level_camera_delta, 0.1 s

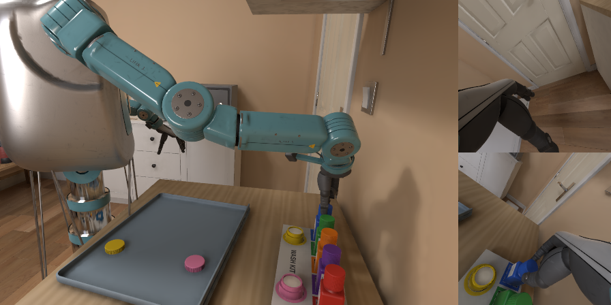R 241 304 592, 0 100 -1, 47 1 89, 15, tips 15 25 125, 15 67 127, 7 43 74. L -276 376 1274, 0 100 0, -93 0 -38, 96, tips 15 12 123, 21 -106 124, 4 -106 125. Base. Camera 419, 1 28 96, 100 -2 0

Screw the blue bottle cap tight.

R500501500500533500485t501512496i502487495m500500497 L500500500 B500500500
